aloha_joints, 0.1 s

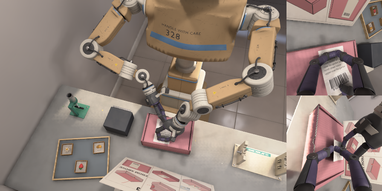R joints 65 33 -96 115 -12 -41 107, 429 -8 103, 56 62 -54, 66 6 75, 0, tips 0 -7 145, 0 4 146. L joints 93 7 -114 77 -38 -5 -106, 513 1 81, 35 -41 -85, -5 -91 42, 0, tips 0 11 146, 0 -1 142. Torso joints 557. Base. Camera 801 101 1060, -43 -23 -87, -32 94 -9
[1.628, 0.114, -1.983, 1.339, -0.663, -0.081, -1.858, 0.00, 0.000, 0.011, 0.146, 0.000, -0.001, 0.142, 1.133, 0.571, -1.672, 2.009, -0.203, -0.722, 1.866, 0.00, 0.000, -0.007, 0.145, 0.000, 0.004, 0.146, 0.557, 0.000, 0.000, 0.000]

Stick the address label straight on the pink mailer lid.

[1.609, 0.104, -1.991, 1.321, -0.654, -0.078, -1.866, 0.00, 0.000, 0.006, 0.144, 0.000, -0.003, 0.145, 1.140, 0.568, -1.667, 2.008, -0.226, -0.720, 1.889, 0.00, 0.000, 0.007, 0.138, 0.000, -0.017, 0.134, 0.556, 0.000, 0.000, 0.000]
